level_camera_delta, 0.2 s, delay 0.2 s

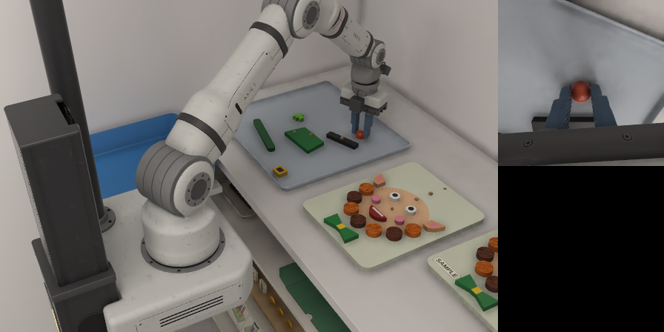R 265 945 1467, 0 100 0, 79 0 -61, 23. Base. Camera 1808, -2 58 81, 100 3 0

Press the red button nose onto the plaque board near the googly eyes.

R500483500500500500477 B500500500
